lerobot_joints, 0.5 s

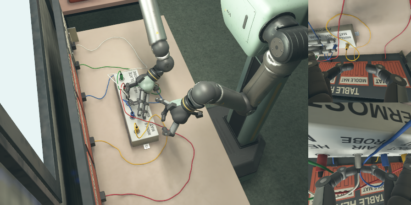R joints 93 12 -134 108 -25 -63 64, 589 -7 84, 81 19 -56, -22 97 0, 8, tips 0 -16 128, 23 104 128, 0 10 131, -23 105 127. L joints 6 -4 2 136 19 -109 -125, 513 231 207, 55 -15 -82, 26 96 0, 25, tips 0 22 129, 23 -103 129, 0 -21 131, -23 -103 129. Torso joints 791. Base. Camera 730 797 1225, -18 -54 -82, -95 32 -1
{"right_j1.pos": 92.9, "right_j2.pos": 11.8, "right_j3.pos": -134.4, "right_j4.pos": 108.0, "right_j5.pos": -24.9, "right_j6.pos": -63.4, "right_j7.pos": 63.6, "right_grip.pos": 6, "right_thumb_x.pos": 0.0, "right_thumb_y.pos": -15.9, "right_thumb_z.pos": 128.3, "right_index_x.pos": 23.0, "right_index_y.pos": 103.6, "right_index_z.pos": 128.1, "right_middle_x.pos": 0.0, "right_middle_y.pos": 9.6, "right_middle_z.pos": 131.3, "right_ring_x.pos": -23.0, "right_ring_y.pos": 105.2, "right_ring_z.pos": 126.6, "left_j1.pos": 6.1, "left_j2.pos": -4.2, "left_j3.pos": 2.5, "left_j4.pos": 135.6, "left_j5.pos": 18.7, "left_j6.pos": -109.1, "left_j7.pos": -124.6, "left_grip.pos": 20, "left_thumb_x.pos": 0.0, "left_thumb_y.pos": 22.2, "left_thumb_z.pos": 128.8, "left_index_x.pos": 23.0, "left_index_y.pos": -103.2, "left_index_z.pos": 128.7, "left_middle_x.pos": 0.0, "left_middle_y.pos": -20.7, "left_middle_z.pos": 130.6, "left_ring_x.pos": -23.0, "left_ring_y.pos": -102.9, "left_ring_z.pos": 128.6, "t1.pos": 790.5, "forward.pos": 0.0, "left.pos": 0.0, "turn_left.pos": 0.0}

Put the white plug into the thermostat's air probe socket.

{"right_j1.pos": 92.9, "right_j2.pos": 12.1, "right_j3.pos": -134.4, "right_j4.pos": 108.7, "right_j5.pos": -25.0, "right_j6.pos": -64.0, "right_j7.pos": 63.6, "right_grip.pos": 32, "right_thumb_x.pos": 0.0, "right_thumb_y.pos": -33.1, "right_thumb_z.pos": 129.9, "right_index_x.pos": 23.0, "right_index_y.pos": 102.7, "right_index_z.pos": 128.3, "right_middle_x.pos": 0.0, "right_middle_y.pos": 27.8, "right_middle_z.pos": 129.6, "right_ring_x.pos": -23.0, "right_ring_y.pos": 102.2, "right_ring_z.pos": 128.6, "left_j1.pos": 6.0, "left_j2.pos": -4.2, "left_j3.pos": 2.4, "left_j4.pos": 135.6, "left_j5.pos": 18.7, "left_j6.pos": -109.1, "left_j7.pos": -124.6, "left_grip.pos": 20, "left_thumb_x.pos": 0.0, "left_thumb_y.pos": 22.9, "left_thumb_z.pos": 128.5, "left_index_x.pos": 23.0, "left_index_y.pos": -103.0, "left_index_z.pos": 128.9, "left_middle_x.pos": 0.0, "left_middle_y.pos": -20.6, "left_middle_z.pos": 130.6, "left_ring_x.pos": -23.0, "left_ring_y.pos": -103.4, "left_ring_z.pos": 128.5, "t1.pos": 790.7, "forward.pos": 0.0, "left.pos": 0.0, "turn_left.pos": 0.0}
